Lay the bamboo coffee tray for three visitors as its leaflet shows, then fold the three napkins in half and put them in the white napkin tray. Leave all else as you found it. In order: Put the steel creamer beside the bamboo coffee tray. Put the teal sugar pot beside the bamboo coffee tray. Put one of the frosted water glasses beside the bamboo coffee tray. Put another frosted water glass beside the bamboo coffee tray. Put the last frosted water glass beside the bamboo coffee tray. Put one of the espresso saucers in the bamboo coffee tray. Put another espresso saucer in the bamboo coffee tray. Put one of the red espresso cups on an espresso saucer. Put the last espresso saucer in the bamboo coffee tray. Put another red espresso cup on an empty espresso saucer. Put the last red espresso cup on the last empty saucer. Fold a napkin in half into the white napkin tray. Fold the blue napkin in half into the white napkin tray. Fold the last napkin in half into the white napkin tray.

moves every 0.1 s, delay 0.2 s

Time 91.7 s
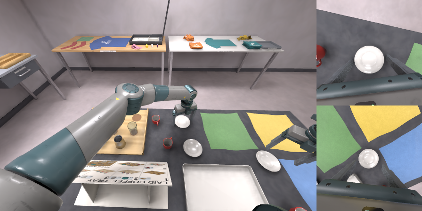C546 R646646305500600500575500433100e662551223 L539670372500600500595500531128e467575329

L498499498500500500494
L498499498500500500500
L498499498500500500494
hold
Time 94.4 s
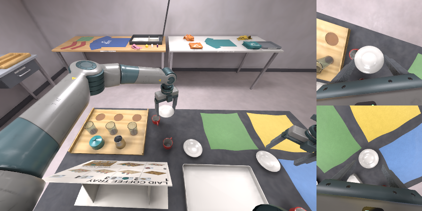C546 R646646305500600500574500433100e662551223 L508647376500600500591500541107e432556336

L437500506500494500500
L437500506500494501500
L438500505500494501500
L438501505499493501500
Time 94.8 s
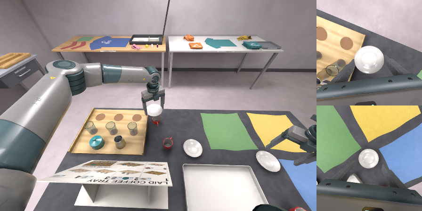C546 R647646305500600500575500433100e662551223 L489647379501600500588499547107e416555334

L438501504499493500500
L437501503500494500500e469500490
L437501503500494500500
L437501502500495500500
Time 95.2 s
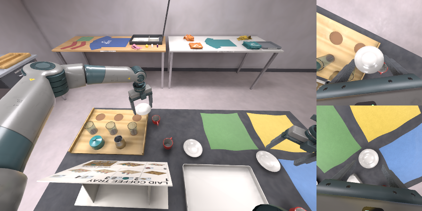C546 R647646305500600500575500433100e662551223 L470647381500600500585500553107e402555330

L438501502500495500500
L438502501500495501500
L438503500500494501500
L437502500500494501500
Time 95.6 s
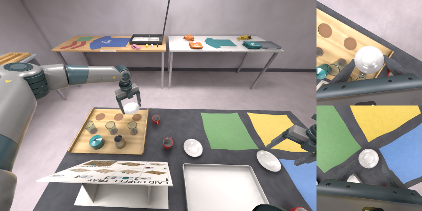C546 R647646305500600500575500433100e662551223 L451646382500600500581500558107e389553325

L437502500500494500500
L437502500500494500500
L437503500500495500500e482502488
L437503500500495500500
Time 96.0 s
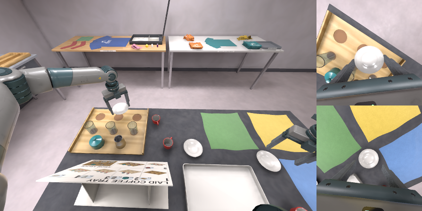C546 R647646305500600500574500433100e662551223 L432647383500600500578500563107e377554318

L438503500501495500500
L438503500501494500500
L440507500501494501500
L446516500500495501500
